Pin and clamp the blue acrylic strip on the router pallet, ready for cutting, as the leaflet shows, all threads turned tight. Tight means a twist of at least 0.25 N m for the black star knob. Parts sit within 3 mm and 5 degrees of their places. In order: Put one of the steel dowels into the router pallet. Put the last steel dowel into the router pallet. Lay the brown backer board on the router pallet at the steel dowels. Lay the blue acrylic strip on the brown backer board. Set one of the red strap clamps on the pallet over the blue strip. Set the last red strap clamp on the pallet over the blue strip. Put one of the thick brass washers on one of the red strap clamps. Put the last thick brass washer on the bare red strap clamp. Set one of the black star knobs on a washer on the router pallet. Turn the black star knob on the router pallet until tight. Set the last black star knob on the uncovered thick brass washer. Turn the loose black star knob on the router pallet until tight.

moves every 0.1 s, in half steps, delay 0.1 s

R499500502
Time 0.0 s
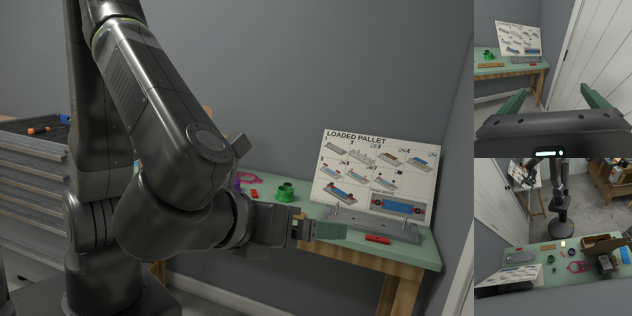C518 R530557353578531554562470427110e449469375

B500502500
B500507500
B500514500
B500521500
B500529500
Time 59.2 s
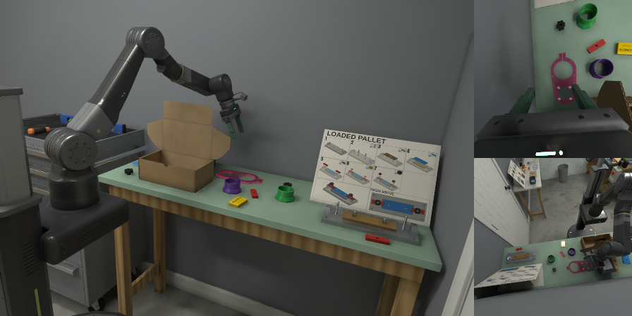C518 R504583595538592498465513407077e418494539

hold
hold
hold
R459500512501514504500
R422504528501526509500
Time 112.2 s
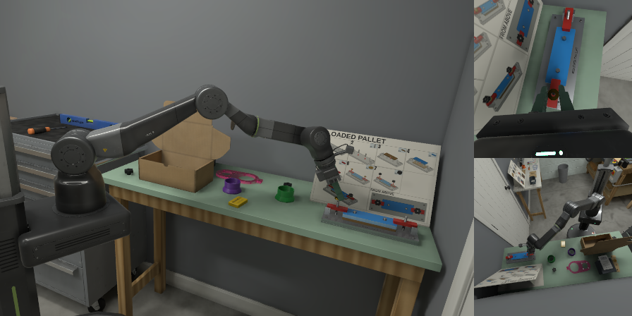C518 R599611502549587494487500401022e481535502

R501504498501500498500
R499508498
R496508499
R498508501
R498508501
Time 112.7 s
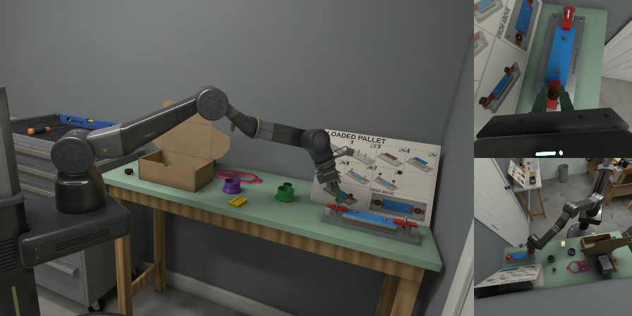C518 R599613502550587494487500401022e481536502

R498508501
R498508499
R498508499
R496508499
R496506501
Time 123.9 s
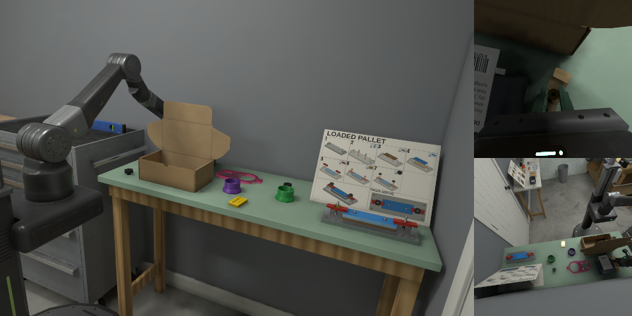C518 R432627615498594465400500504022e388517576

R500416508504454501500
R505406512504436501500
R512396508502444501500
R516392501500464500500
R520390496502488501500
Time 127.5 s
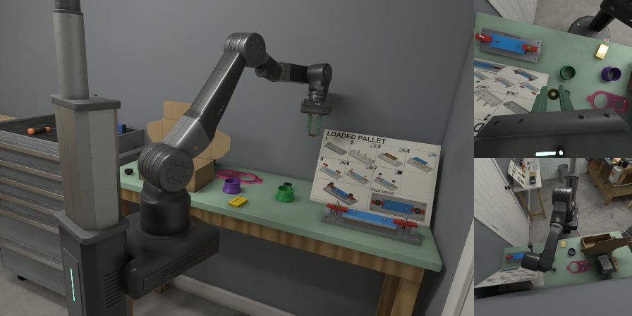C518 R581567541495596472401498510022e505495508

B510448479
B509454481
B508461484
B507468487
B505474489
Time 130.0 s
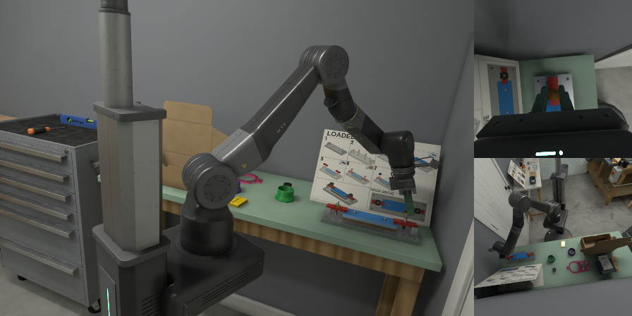C518 R649611481532594486462500408022e558502471

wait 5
R498500499
R498502499
R498504501502500501500
R498508501
R498508499
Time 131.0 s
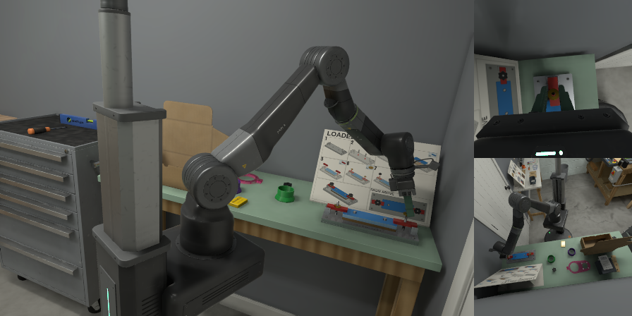C518 R649612481531594487461500408022e559502471

R498508499
R498508499
R498510499
R498508499
R498508499
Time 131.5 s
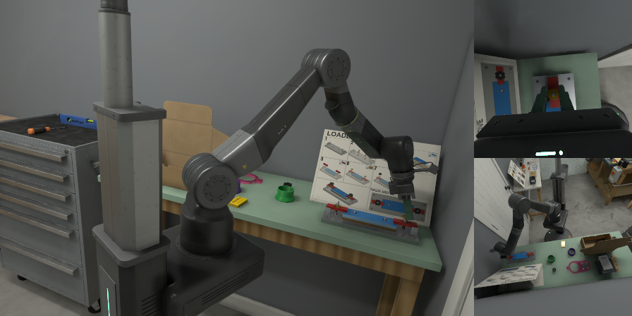C518 R649615481531594487461500408022e560504472

R498508499
R498510499
R496508501
R496508499
R498506499
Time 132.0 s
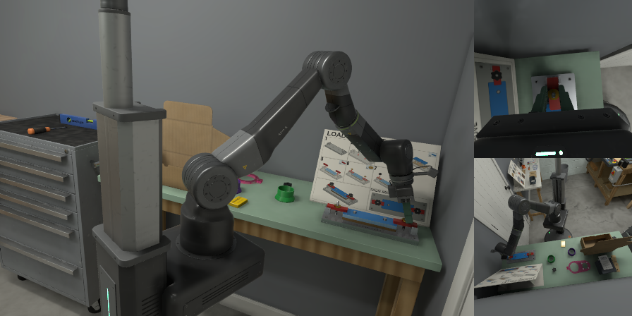C518 R649618481531594487461500408022e561505472

hold
R498502501
hold
hold
R498498499
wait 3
R498498499500500500518
hold
hold
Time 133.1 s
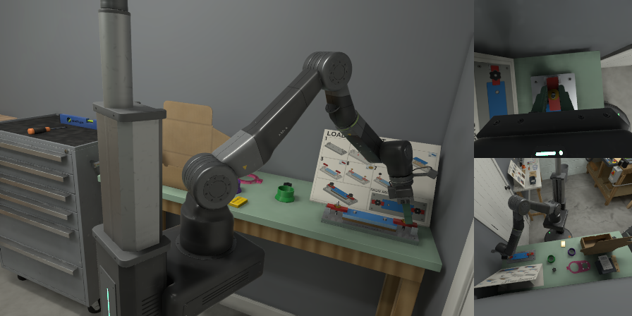C518 R649619481531594487461500408022e561505472

hold
hold
hold
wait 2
R498468501
R490442505500502500503
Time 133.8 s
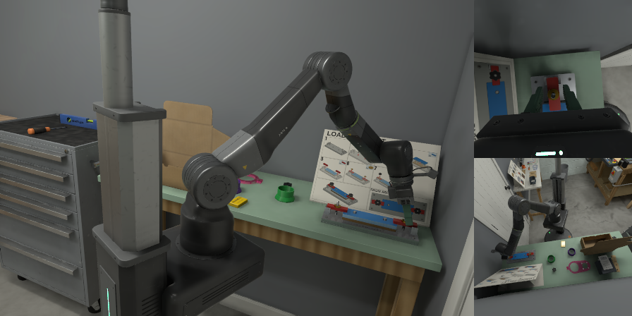C518 R649618481531594487461500408040e561505472

R455442524503512505500
R419460544503522509506
R400474561505524512500
R396482566504524514508
R393488568504520514500
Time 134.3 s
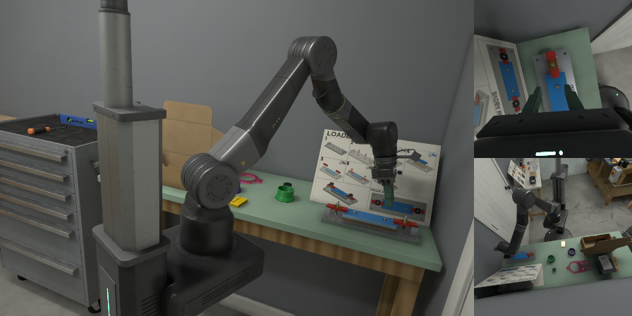C518 R632607491523596486448500414048e550496474

R393490570503518511503
R393490570503518511500
R393492570503516511500
R393492570503516511500
R395494570503514511504
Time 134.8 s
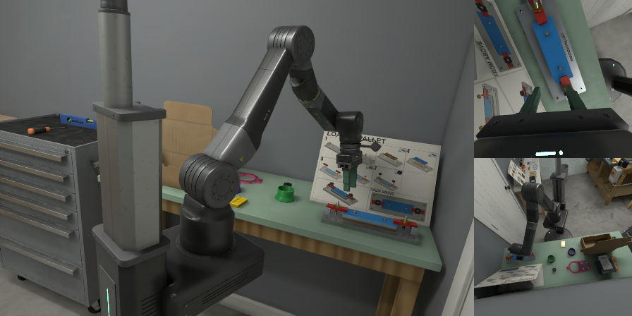C518 R602604511510599486434496425051e534489482

R396494573503514509500
R397496575503514509500
R401498578504516507500
R407502584506518506500
R419510592509520505500
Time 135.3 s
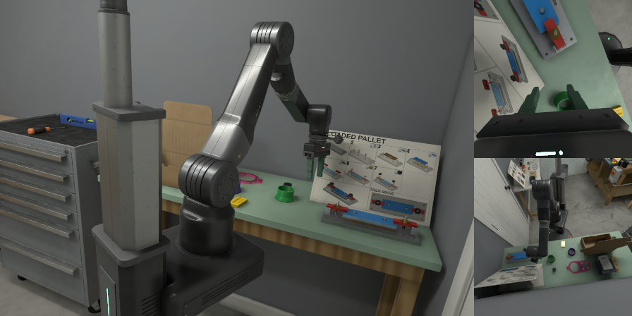C518 R578604530502599488425493434055e524488488

R435520601510522503500
R452532609513526500500
R466540609515530498500
R478544592513530500500
R486546567509526499500
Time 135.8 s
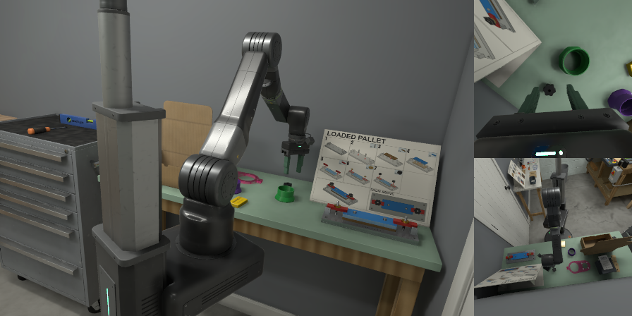C518 R564611558500600497412498453055e519494501

R493538536504516499500
R496524511
R500510500
hold
hold
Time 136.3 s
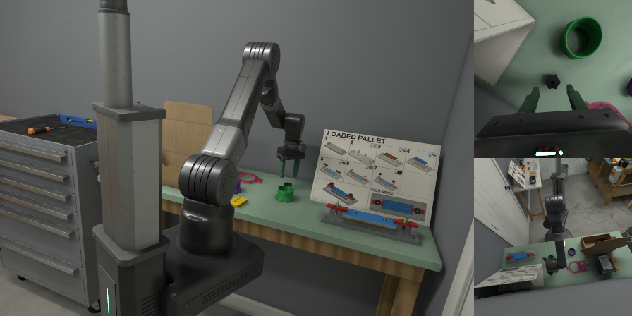C518 R563618565500600500408500461055e519501508

hold
hold
hold
R501500496
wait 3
R502518494
R502536492
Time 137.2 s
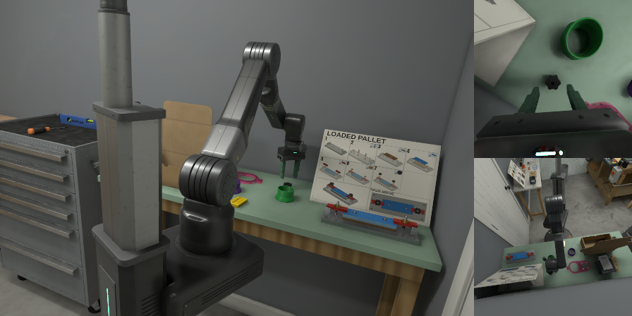C518 R563619565500600500408500461055e520501508

R502542494
R501538498
R501528498
R499518498
R499508498
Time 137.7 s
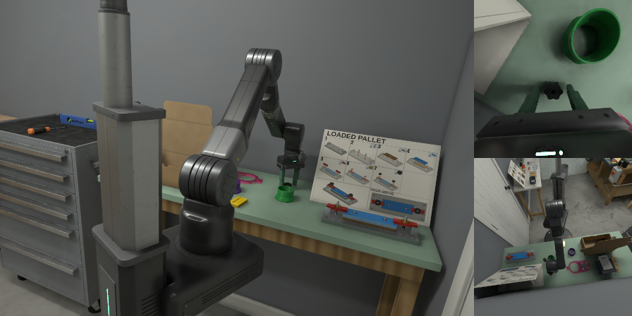C518 R563629564500600500408500461055e522505512

hold
hold
R501498498501500498475
hold
R499498498
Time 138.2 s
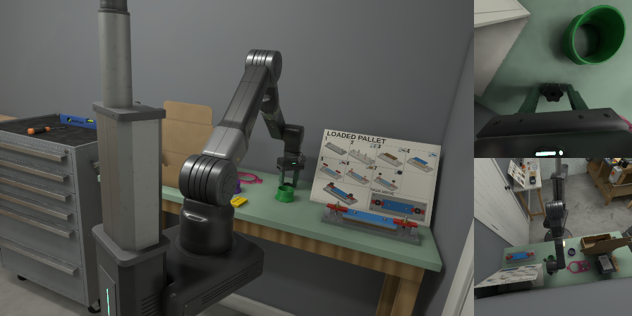C518 R563630564500600500408500461053e522506512

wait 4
R501498498500500500490
hold
hold
R499498498
hold
hold
hold
R501462498504498501500
R504424495510490503500
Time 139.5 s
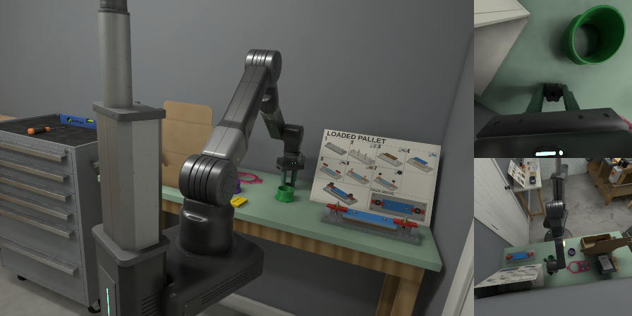C518 R563630564501600500408500461036e522506512

R513404473513472504500
R523408444512452502500
R533428414506440500500
R538454390498436499500
R547476383492438498500
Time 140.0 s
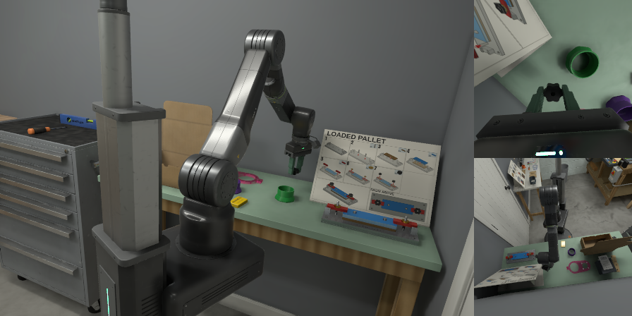C518 R568609553497600508425504434036e521491496

R554488385493440496500
R562496387495444496500
R568500389495446496500
R571502392497446495500
R572506396497446495500
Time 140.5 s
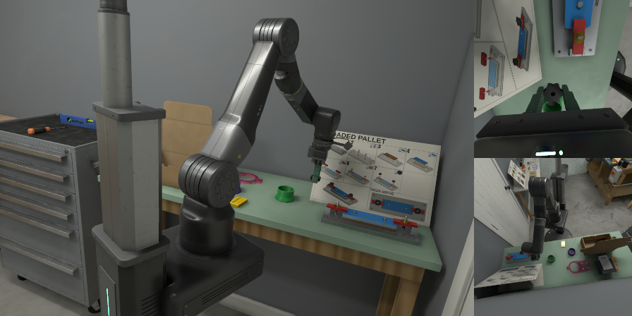C518 R583606523497600502470501405036e527486482

R561512410497446495500
R546518431497450495500
R524520461499470496500
R508518488501490498500
R499510498
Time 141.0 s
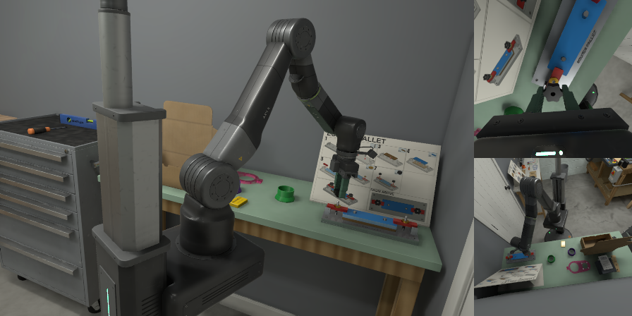C518 R597610502500600501513501401036e536487475

R498504499
hold
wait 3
R498498501
hold
hold
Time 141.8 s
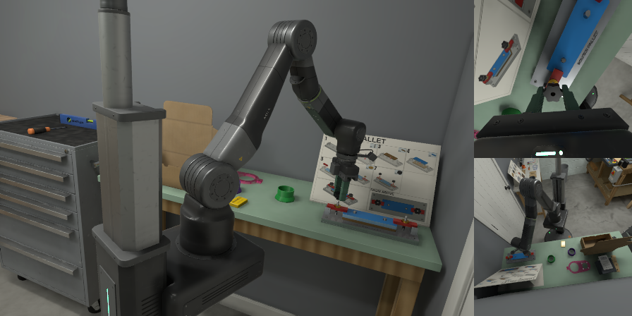C518 R597611502500600501513501401036e536487476

hold
R498498499
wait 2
R498500499
R500502500
R501506498
R501508498
R498510499
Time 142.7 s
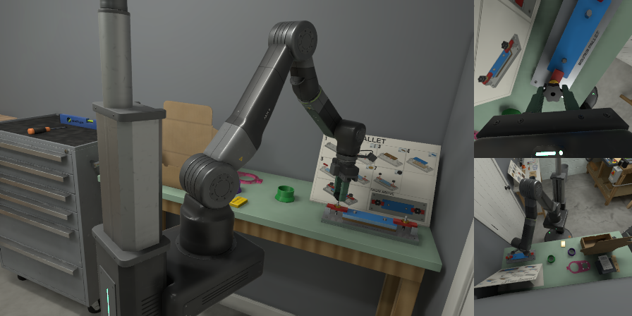C518 R597612502500600501513501401036e537488476

R498510499
R498510499
R498510499
R498510499
R498508499
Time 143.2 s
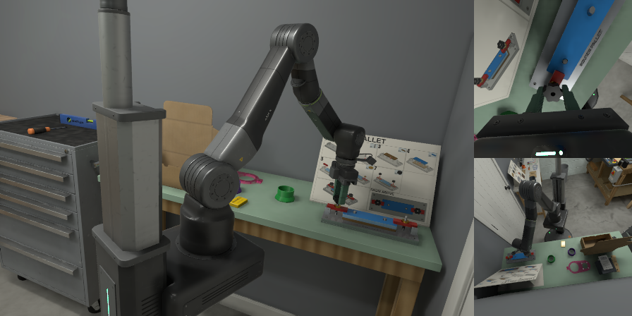C518 R597615503500600501513501401036e538489477

R498506499
hold
R498502499500500500500
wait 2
R498502499500524500500
R498502499500554500500
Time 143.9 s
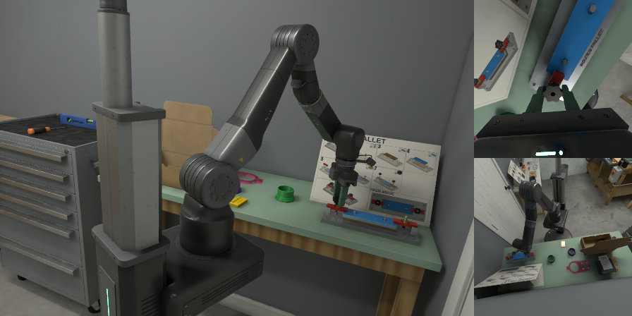C518 R597616502500600500511500401036e539490477

R498502499500582500500
R498502499500602500500
R498502499500610500500
R498502499500612500500
R498502499500614500500
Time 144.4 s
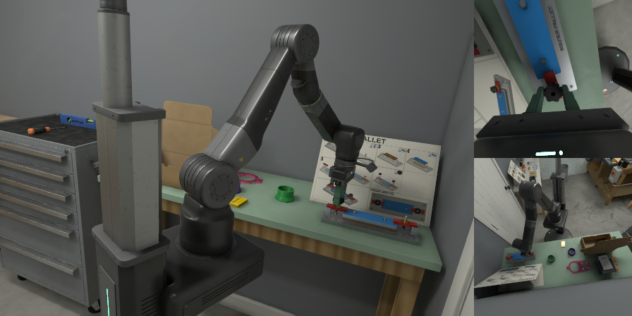C518 R597616502500600500433500426036e539490477

R498502499500614500500
R498502499500614500500
R498502499500612500500
R498500501500612500500
R498500501500614500500
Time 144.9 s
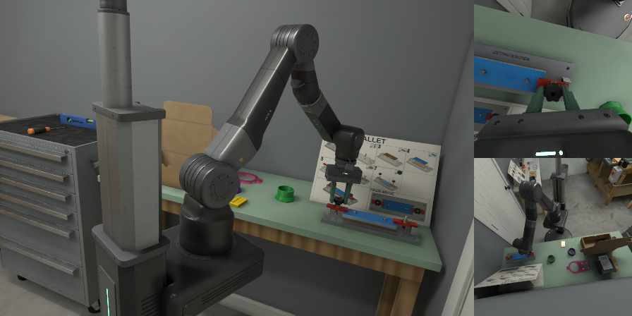C518 R597616502500600500402500520036e539490478

R498500501500614500500
R498500501500612500500
R498500501500612500500
R498500501500614500500
R498500501500614500500
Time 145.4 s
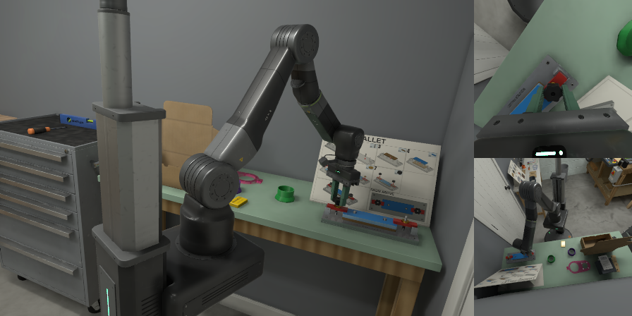C518 R597616502500600500478500598036e538490478

R499500502500612500500
R499500502500612500500
R499500502500614500500
R499500502500614500500
R499500502501612498500
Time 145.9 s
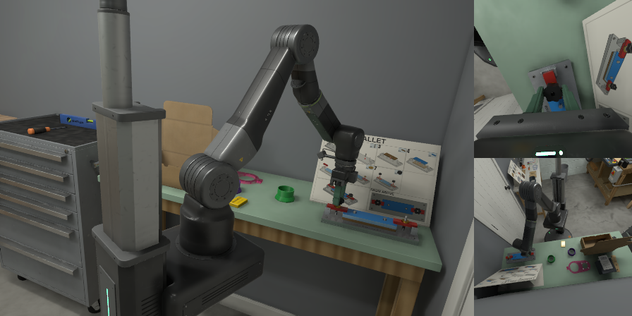C518 R597616502500600500566500575036e539490478

R500500500501612498500
R500500500500614500500
R500498500500614500500
R500498500500608500511
R500498500500590500500
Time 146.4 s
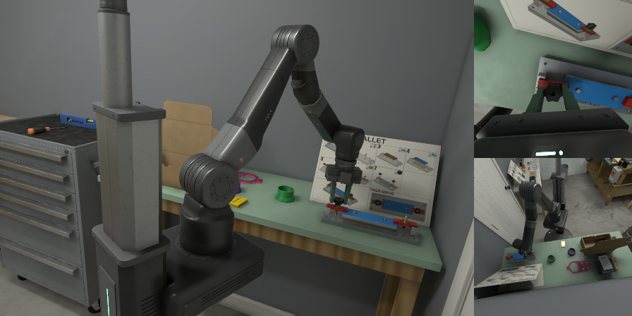C518 R597616503500600500598500481036e539490478

R500498500500564500500
R498498499500514500500
R496498499500464500500
R498498499501424498500
R498500499500402500500
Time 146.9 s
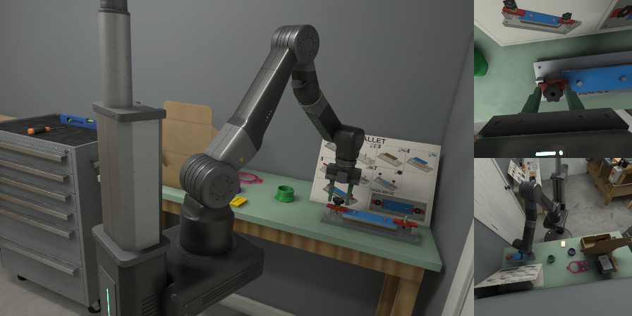C518 R597616503500600500594500466047e539490478

R498500499500392500500
R498498499500392500500
R499498498500392500500
R499498498500392500500
R498500499500392500500
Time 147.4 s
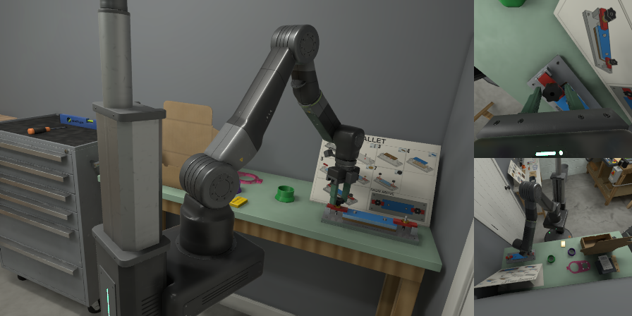C518 R597616503500600500580500560047e539490478

R498498499500392500500
R498498499500390500500
R499498498500390500500
R499500498500392500500
R498500499500392500500
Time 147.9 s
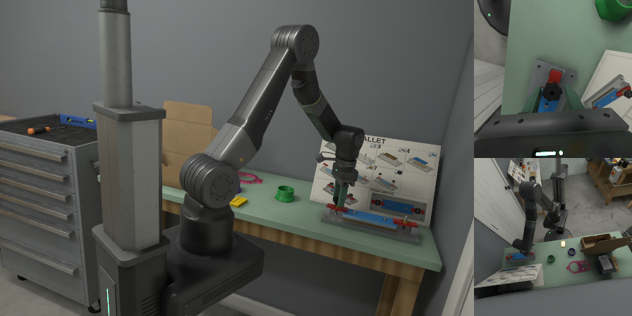C518 R597616503500600500491500600047e539490478

R498498499500392500500
R498498499500392500500
R498498499500392500500
R498500499500392500500
R498498499500392500500
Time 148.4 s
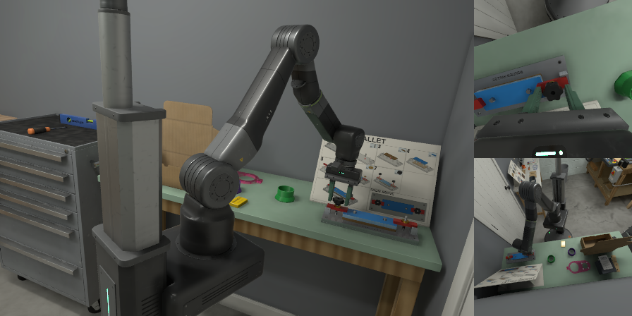C518 R597616503500600500411500546047e539490478

R499498498500392500500
R499498498500392500500
R498500499500390500500
R498500499501390498500
R498498499501392498500
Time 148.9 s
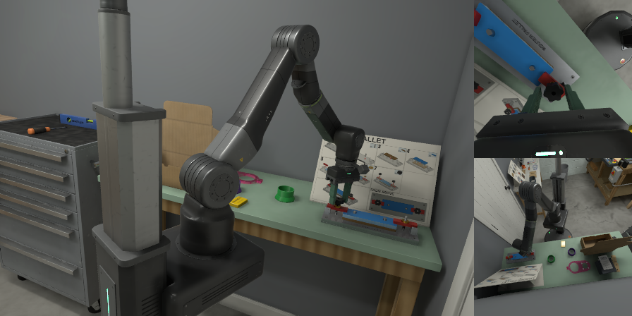C518 R597616503500600500420500440047e539490478

R496498499500392500500
R498498499500392500500
R498498499500392500500
R499498498500394500483
R498498499500412500500
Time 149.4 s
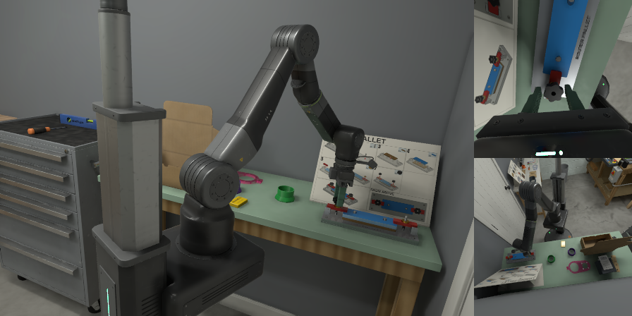C518 R597616503500600500498500400047e539490478

R498500499500434500500
R498500499500464500500
hold
hold
hold
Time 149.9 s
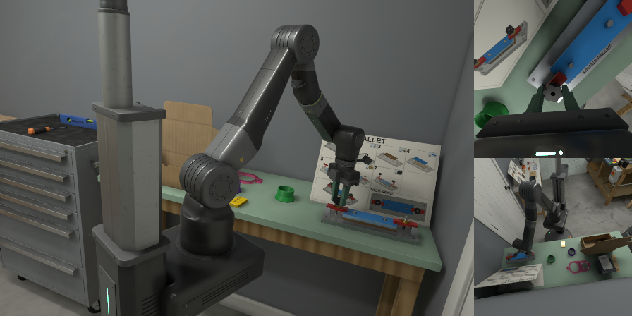C518 R597616502500600499537499407035e539490478

R498500499500500500490
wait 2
R498500499502524501500
R498500499502552501500
R498500499500580500500
R498500501500598500500
R498500501502606499500
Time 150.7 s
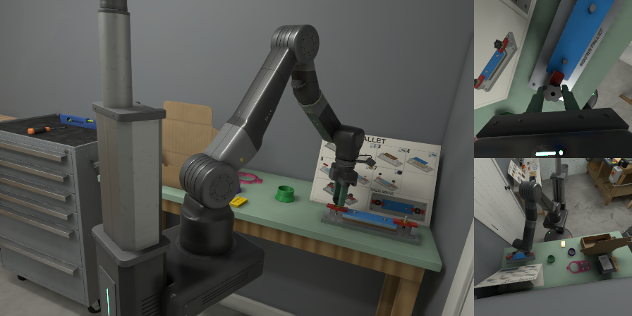C518 R597616502500600499494499400035e539490478

R498500501501608498500
R498500501500610500500
R498500501500610500500
R498500501500608500500
R498500501501608498500
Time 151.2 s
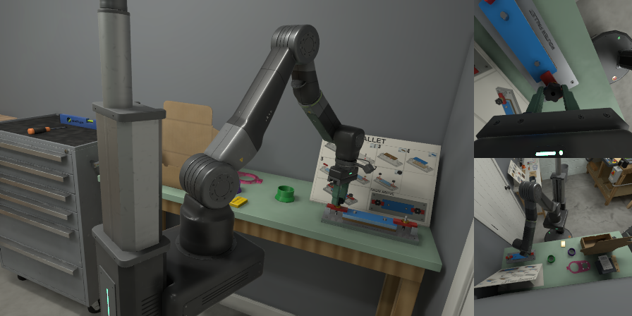C518 R597616502500600500417500444035e539490478

R498500501501608498500
R499500502500608500500
R499500502500610500500
R499500502501610498500
R499500502501608498500
